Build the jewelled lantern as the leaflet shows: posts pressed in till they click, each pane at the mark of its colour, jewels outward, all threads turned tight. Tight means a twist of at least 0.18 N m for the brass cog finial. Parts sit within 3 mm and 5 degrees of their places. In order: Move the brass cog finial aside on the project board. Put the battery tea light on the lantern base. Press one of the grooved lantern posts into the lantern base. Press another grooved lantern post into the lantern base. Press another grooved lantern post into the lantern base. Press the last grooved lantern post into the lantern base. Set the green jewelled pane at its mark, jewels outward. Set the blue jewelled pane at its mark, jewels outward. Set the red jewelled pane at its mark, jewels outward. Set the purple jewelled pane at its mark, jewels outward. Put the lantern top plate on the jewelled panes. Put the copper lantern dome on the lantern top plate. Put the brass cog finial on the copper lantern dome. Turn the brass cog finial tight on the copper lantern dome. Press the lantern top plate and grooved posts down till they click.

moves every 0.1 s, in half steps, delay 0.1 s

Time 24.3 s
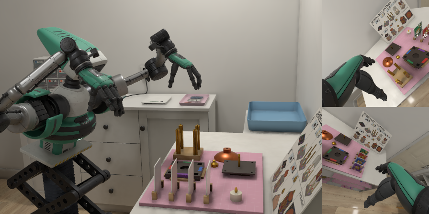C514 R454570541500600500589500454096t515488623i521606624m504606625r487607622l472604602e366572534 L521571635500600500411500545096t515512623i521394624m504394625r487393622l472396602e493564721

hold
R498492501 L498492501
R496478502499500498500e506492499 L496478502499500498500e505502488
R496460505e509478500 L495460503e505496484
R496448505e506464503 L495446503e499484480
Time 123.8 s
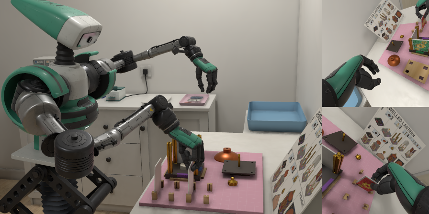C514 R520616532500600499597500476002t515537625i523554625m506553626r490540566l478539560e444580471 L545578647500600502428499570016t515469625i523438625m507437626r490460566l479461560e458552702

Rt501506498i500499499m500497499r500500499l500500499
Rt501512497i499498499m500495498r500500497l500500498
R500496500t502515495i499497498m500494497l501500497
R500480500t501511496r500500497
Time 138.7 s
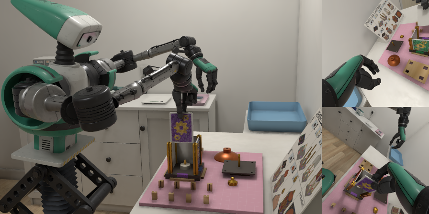C514 R515583566499600507522493597000t515539625i523553626m506553625r490542557l478541552e458553478 L545578647500600502428499570016t515469625i523438625m507437626r490460566l479461560e457552702

R499508498
R500510500
R500510500
hold
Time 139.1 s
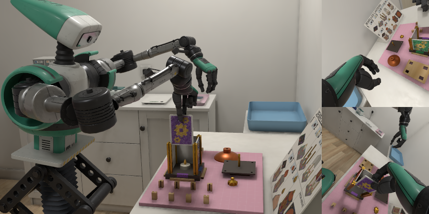C514 R515585565499600507522493597000t515539625i523553626m506553625r490542557l478541552e458554478 L545578647500600502428499570016t515469625i523438625m507437626r490460566l479461560e457552702

hold
hold
hold
R498514501
R498532501t500506497m500498499l500500501e499506498
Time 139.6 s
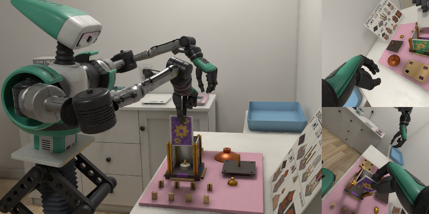C514 R515585565499600507522493597000t515539625i523553626m506553625r490542557l478541552e457555478 L545578647500600502428499570016t515469625i523438625m507437626r490460566l479461560e458552702

R500546500t500505498r500500501
R500550500
R500548500i500497499r500500501l501500501
R500538500t500504499r500499501
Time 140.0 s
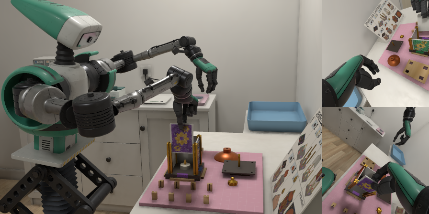C514 R515594566499600507522493597000t515539624i523553626m507553625r490542558l478541553e457558477 L545578647500600502428499570016t515469625i523438625m507437626r490460566l479461560e458552702

R500520500r500499501l501499501
R498508501m499499500
hold
Rr500500501l500500501
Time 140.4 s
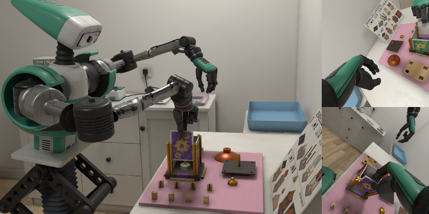C514 R515599566499600507522493597000t515538624i524553626m507553625r490541559l479540554e457560477 L545578647500600502428499570016t515469625i523438625m507437626r490460566l479461560e458552702

R499500498498500501500t501505499
R499510498
R500522500
R500536500
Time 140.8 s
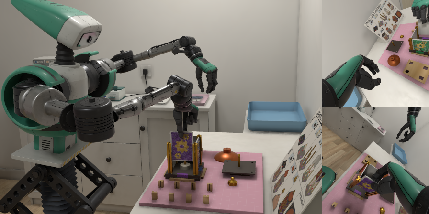C514 R515600566499600506522494597000t515538625i524553626m506554625r490541560l478540554e457560477 L545578647500600502428499570016t515469625i523438625m507437626r490460566l479461560e458552702

R500542500
R499536498e497508499
R499526498
R500516500
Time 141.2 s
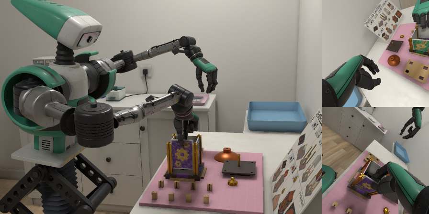C514 R515608566498600506522494597000t515539625i524553626m506554626r490541560l478540554e457563478 L545578647500600502428499570016t515469625i523438625m507437626r490460566l479461560e458552702

R498514501
R500506500
hold
hold
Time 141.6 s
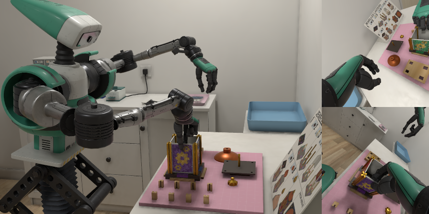C514 R515611566499600506522494597000t515539625i524554626m506554626r490541560l478540554e456564478 L545578647500600502428499570016t515469625i523438625m507437626r490460566l479461560e457552702

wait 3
Lt500504501i500494502m499504497
Lt500517502i498479503m498515485
Lt500532501i496467501m499520467
Lt500537498i493466497m501515457
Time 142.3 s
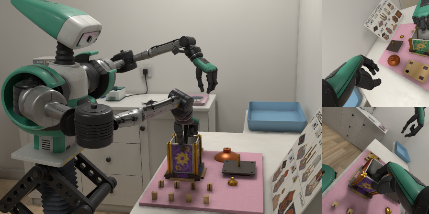C514 R515611566499600506522494597000t515539625i524554626m506554626r490541560l478540554e456564478 L545578647500600502428499570022t515474626i523430627m505443621r490460566l479461560e457552702

Lt500528496i494477496m501504466
Li496489497
Lm500499494
Lm500500498
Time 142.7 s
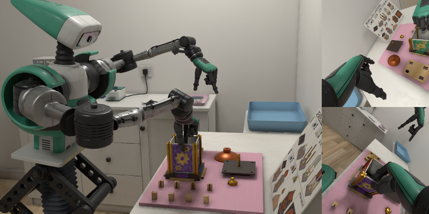C514 R515611566499600506522494597000t515539625i524554626m506554626r490541560l478540554e456564478 L545578647500600502428499570069t514511623i516396624m506457576r490460566l479461560e457552702

Rt500503499i499497499 L501500497t500498501i499503501
Rt500501500i500499500m500499500 L503504489t500492501i499508501
Rt500499500i500501500m500501500 L507512476500498500500t501489501i500511501
R500498500t500499500i500501500m500502500 L512522459500496500500t501487501i500512500
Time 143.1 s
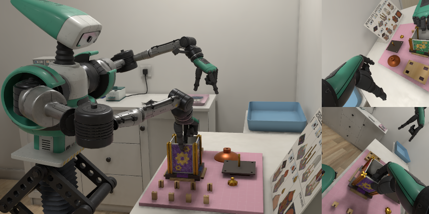C514 R515611566499600506522494597001t515538625i524554626m506554626r490541560l478540554e456564478 L546579646500600502428499570065t514509624i515401625m506457574r490460566l479461560e458551702

R499496498t500498500i500502500m500503500 L516528444500494500500i500512500
Rt500497500i500503500m500503500 L518532436500494500500t500495499i500513500
R500494500t500495500i500507500m500505500r500500501l500500501 L520534431500494500500t500497498i500513500
R499482498t500495500i500507500m500506500r500500502l500499502 L520536431499492498500t500492499i500512500
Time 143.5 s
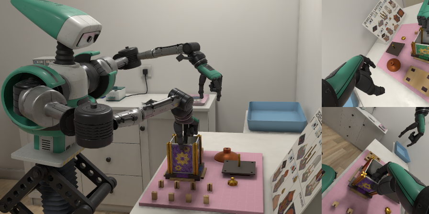C514 R515610566499600506522494597006t515536625i524557626m506557626r490541560l478540554e456564478 L549585634499600502425498567045t515497625i515417625m506457574r490460566l479461560e463548699

R497470490500502500500l501499504 L520536431499492498500t500489500i500512500
R494460458497514499500r500500502l501499503 L520534431499492498500t500488500i500505500e543470466
R488456427497528499500i500500499r500500502 L520534431499492498500t500489500i500505500e544472463
R486456410500540500500r500500502l500500502 L520532431499490498500t500490500i500503500e544486463
